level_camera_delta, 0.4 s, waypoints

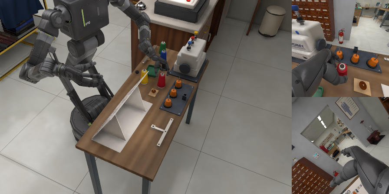R -199 753 904, 92 7 38, 38 -6 -92, 96, tips 15 -12 123, 21 106 124, 4 106 125, -13 107 122, -28 104 102. L 143 1138 1338, 8 80 -60, -99 0 -13, 36, tips 15 -12 124, 15 -82 125, 6 -44 74, -10 -40 66, -21 -39 59. Base. Camera 1240, 2 71 70, 100 -3 0

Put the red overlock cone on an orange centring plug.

R500500500 L500510500500500500499t501500500i500500499m500500500r500500500l500500500 B500500500
